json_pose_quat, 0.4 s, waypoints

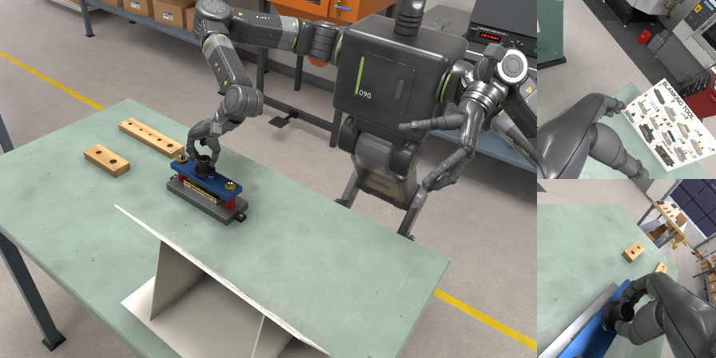R 453 -288 135, 0 0 -100, 25 -97 0, 24, tips 14 27 124, 25 65 125, 6 66 125, -10 43 56, -22 42 51. L 405 215 369, 57 -68 -47, -55 -73 40, 96, tips 15 12 123, 21 -106 124, 4 -106 125, -13 -107 122, -28 -104 102. Base. Camera 1087 369 816, -63 -45 -63, -61 79 5
{"right": {"position": [0.453, -0.288, 0.135], "rotation": [0.001, 0.992, 0.127, 0.000], "gripper": 0.024, "thumb": [0.014, 0.027, 0.124], "index": [0.025, 0.065, 0.125], "middle": [0.006, 0.066, 0.125], "ring": [-0.010, 0.043, 0.056], "little": [-0.022, 0.042, 0.051]}, "left": {"position": [0.405, 0.215, 0.369], "rotation": [0.321, 0.839, -0.174, 0.403], "gripper": 0.096, "thumb": [0.015, 0.012, 0.123], "index": [0.021, -0.106, 0.124], "middle": [0.004, -0.106, 0.125], "ring": [-0.013, -0.107, 0.122], "little": [-0.028, -0.104, 0.102]}, "base": [0.000, 0.000, 0.000]}

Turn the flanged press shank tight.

{"right": {"position": [0.453, -0.289, 0.137], "rotation": [0.001, 0.987, 0.161, 0.000], "gripper": 0.011, "thumb": [0.014, 0.025, 0.124], "index": [0.025, 0.066, 0.125], "middle": [0.006, 0.067, 0.125], "ring": [-0.011, 0.044, 0.055], "little": [-0.021, 0.042, 0.051]}, "left": {"position": [0.406, 0.215, 0.369], "rotation": [0.320, 0.839, -0.175, 0.404]}, "base": [0.000, 0.000, 0.001]}
